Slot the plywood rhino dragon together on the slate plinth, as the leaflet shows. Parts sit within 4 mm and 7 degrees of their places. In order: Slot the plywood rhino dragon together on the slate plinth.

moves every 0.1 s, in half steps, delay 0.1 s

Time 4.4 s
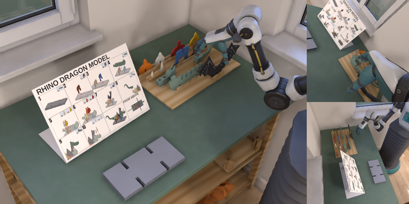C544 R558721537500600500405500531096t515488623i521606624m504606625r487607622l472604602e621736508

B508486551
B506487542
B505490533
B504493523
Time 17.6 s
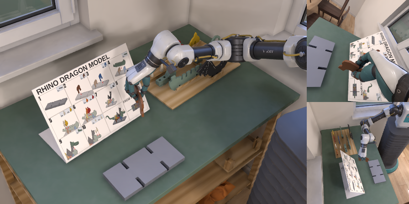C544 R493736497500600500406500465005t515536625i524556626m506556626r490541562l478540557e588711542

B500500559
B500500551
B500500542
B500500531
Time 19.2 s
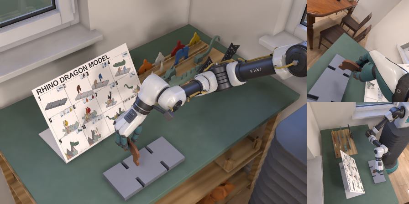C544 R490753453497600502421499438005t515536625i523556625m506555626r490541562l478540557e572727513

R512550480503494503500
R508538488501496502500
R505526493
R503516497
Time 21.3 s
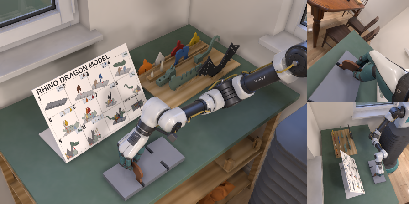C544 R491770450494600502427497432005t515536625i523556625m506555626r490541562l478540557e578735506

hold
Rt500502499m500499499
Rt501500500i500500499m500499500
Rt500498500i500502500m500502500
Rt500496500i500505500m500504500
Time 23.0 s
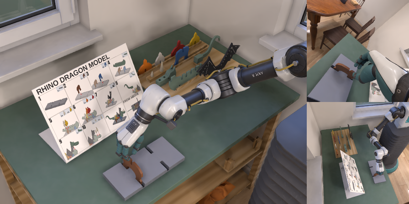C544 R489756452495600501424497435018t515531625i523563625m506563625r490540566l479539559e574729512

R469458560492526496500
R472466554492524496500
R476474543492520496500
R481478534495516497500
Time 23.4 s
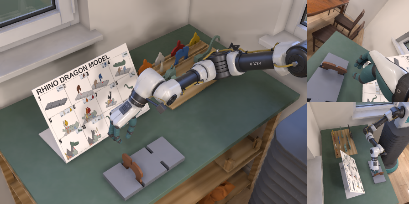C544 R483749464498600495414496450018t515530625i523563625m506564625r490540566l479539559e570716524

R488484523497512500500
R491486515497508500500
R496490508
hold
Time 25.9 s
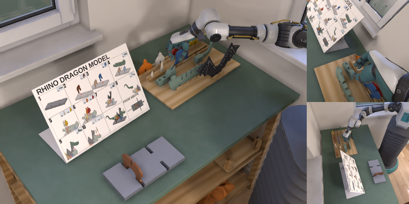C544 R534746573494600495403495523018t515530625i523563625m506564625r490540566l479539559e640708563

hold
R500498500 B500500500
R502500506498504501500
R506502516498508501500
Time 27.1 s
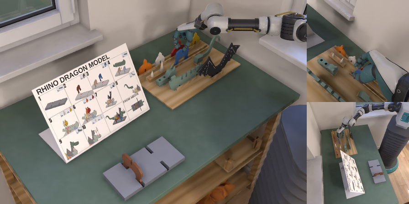C544 R541753604485598485421498561018t515530625i523563625m506564625r490540566l479539559e644702566

R516524560493526504500
R513524544496520501500
R508520525498512501500
R503514510498506501500
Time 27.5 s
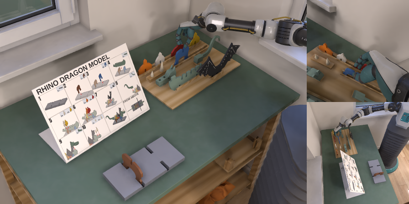C544 R543758614481597482431500572018t515530625i523563625m506564625r490540566l479539559e640707563

hold
hold
R502496496
hold
hold
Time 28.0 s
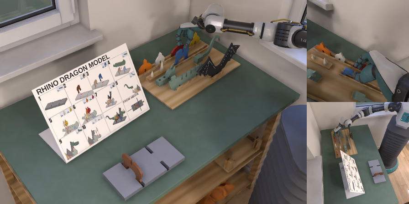C544 R543759614481597482432500573018t515530625i523563625m506564625r490540566l479539559e640708563

hold
hold
hold
R503494497
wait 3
R503504497
R504512499
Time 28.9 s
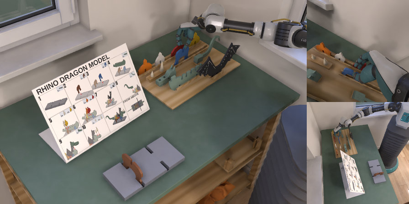C544 R544759614481597482432500573018t515530625i523563625m506564625r490540566l479539559e640708563

R503526497
R503534497
R502536496
R503530497
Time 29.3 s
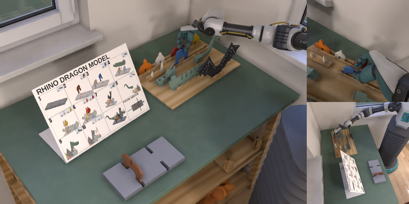C544 R544765615481597482432500573018t515530625i523563625m506564625r490540566l479539559e639711561

R500520497
R503510497
R502502496
hold
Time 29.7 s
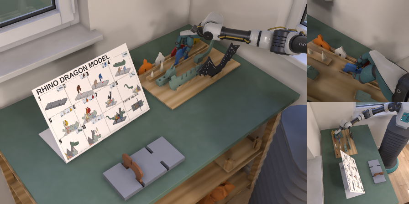C544 R544770615481597482432500573018t515530625i523563625m506564625r490540566l479539559e637714559

hold
Rt500506500i500495500m500495500
hold
Rt500506500i500495500m500495500
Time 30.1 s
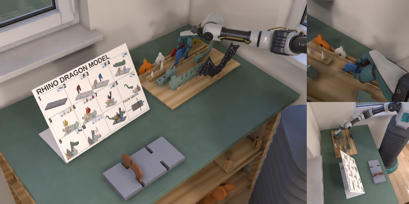C544 R544770615481597482432500573013t515533625i523561625m506561625r490540566l479539559e637714559

Rt500506500i500495500m500495500
Rt500506500i500495500m500495500
Rt500502499i500499500m500499500
Rt501505498i500499499m500500499r500500499l500500499
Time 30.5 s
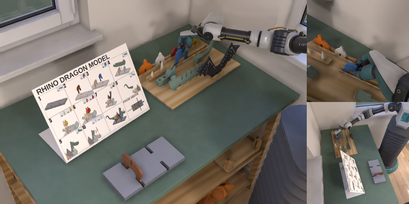C544 R544770615481597482432500573005t515537626i524557626m506557626r490540566l479539559e637714559

Rr500501498l500500498
Rm500499499
Rt500503499i499498499m500498499r500501498
hold
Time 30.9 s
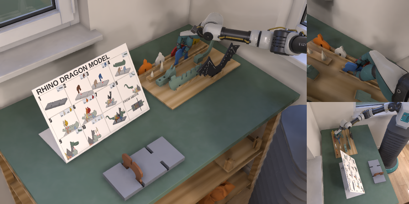C544 R544770615481597482432500573005t515537625i524558626m506558625r490541564l479539558e637714559

hold
R500488497
R500478497
R503466497
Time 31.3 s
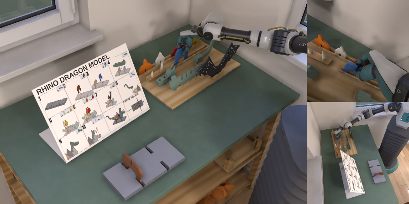C544 R544769615481597482432500573005t515537625i523557625m506558625r490541563l479539557e637714559

R503456495
R500444487500498500500
R495436475500494500500
R490430454500486500500
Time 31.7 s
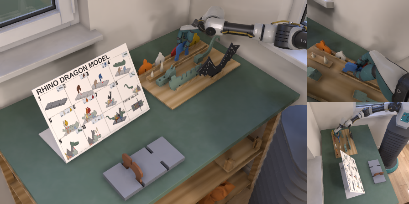C544 R543759613481597482430500572005t515537625i523557625m506558625r490541563l479539557e641707564

R486430429500480500500
R482438412500474500500
R479448403500472500500
R478454398499470498500
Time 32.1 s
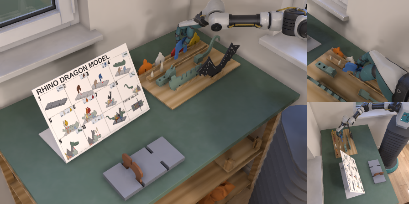C544 R540747596485597480419499559005t515537625i523557625m506558625r490541563l479539557e646694569

R477460397499470498500
R477466397498468501500
R476472395498468501500
R476476395500468500500
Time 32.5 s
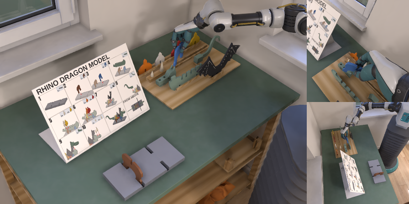C544 R536740578489597477409500542005t515537625i523557625m506558625r490541563l479539557e645693569

R473478392500468500500
R475480391500468500500
R475484391499468498500
R476486393499468498500
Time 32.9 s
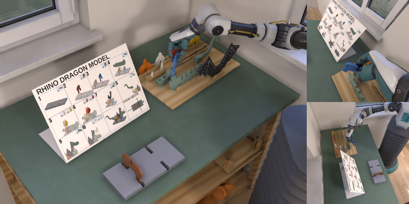C544 R531737556495597475402500521005t515537625i523557625m506558625r490541563l479539557e637709562

R475490391500468500500
R475492394500468500500
R475494394500468500500
R475498391500468500500
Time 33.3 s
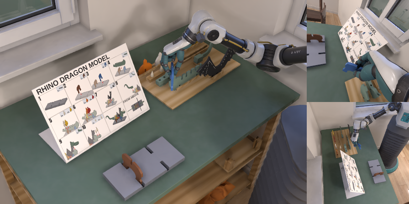C544 R526735534501597475400500497005t515537625i523557625m506558625r490541563l479539557e623725547

R475502391500470500500
R475506391500468500500
R476508393500468500500
R478512391500468500500
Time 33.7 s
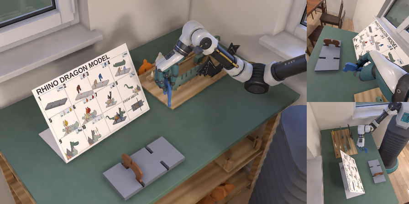C544 R521737511507597475403500475005t515537625i523557625m506558625r490541563l479539557e608733525

R477516394500470500500
R479524396500470500500
R478532398500470500500
R479542403498472501500
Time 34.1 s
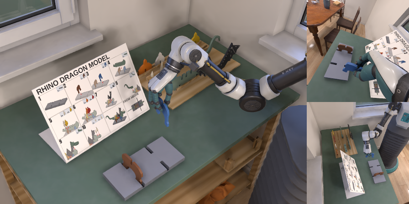C544 R516741490512597478411501454005t515537625i523557625m506558625r490541563l479539557e599735504

R480550410498474501500
R486560426500478500500
R490562444500484500500
R495554465501490502500
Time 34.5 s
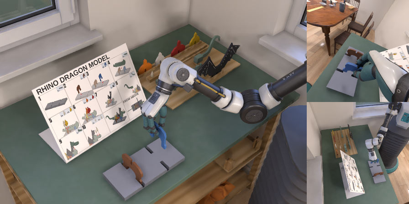C544 R513753473517596480421501439005t515537625i523557625m506558625r490541563l479539557e596734488

R498542481
R501532492
R502526493500500500500
R502512496
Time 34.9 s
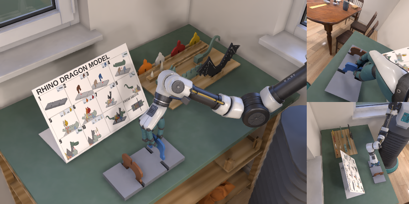C544 R512762469517597480423501436005t515537625i523557625m506558625r490541563l479539557e597735485

hold
R502496499
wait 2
R506502498500500503500
R507510496498500504500
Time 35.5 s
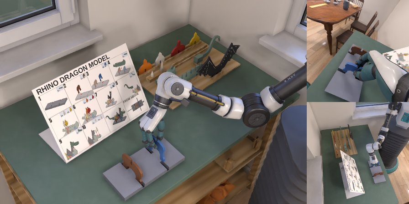C544 R512764469517597480423500436005t515537625i523557625m506558625r490541563l479539557e597735485

R507516496
R506518498
R503516497
R500516497
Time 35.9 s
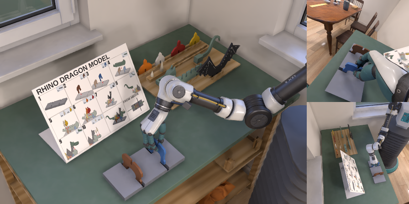C544 R513768469515597479423499436005t515537625i523557625m506558625r490541563l479539557e599737485

R500512497
R502508499
R502502499
hold
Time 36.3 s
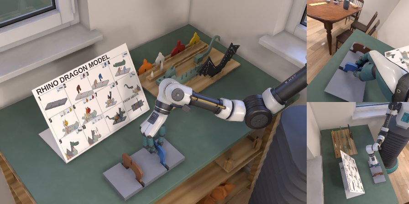C544 R513771469515597480423499436005t515537625i523557625m506558625r490541563l479539557e600737485

hold
Ri500499500l500501499
Rt500501500m500499500l500500499
Rt500499500i500501500m500501500l500499500
Rt500497500i500503500m500503500l500499501
Rt500495500i500505500m500505500
Rt500495500i500503500m500503500
Rt500497500r500500502l500500501
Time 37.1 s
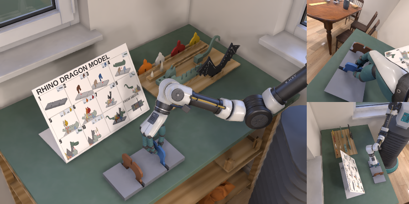C544 R513771469515597480423499436011t515534625i524560625m506561625r490541563l478539558e600737485

hold
Rl500500501
Rr500499501l501501501
hold
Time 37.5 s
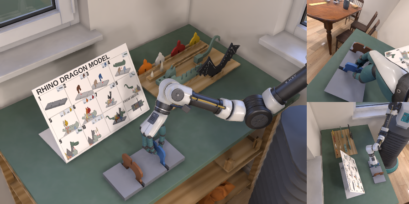C544 R513771469515597480423499436016t515531625i524562625m506562625r491541565l478538559e600737485

Rt500501500
hold
hold
R502486499
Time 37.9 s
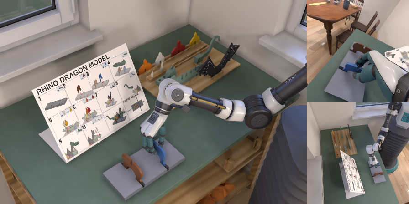C544 R513771469515597480423499436015t515532625i524562625m506562625r491540566l479539559e600737485

R502474499
R502454499
R504440502500502500500
R510434518503508500500
